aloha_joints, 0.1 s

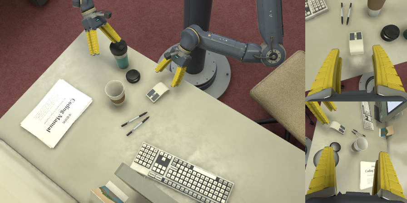R joints 28 61 -35 127 -128 63 -51, 525 -244 253, 47 57 -67, 88 -25 40, 110. L joints 38 29 -79 123 33 -91 -92, 487 14 81, 61 -30 -73, -43 -90 0, 86. Camera 1185 344 1518, -36 -22 -91, -38 92 -7
[0.658, 0.508, -1.387, 2.139, 0.572, -1.591, -1.599, 0.78, 0.492, 1.073, -0.614, 2.212, -2.241, 1.108, -0.893, 1.00]

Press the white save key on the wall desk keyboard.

[0.657, 0.498, -1.398, 2.090, 0.543, -1.540, -1.614, 0.78, 0.492, 1.072, -0.614, 2.211, -2.240, 1.107, -0.894, 1.00]
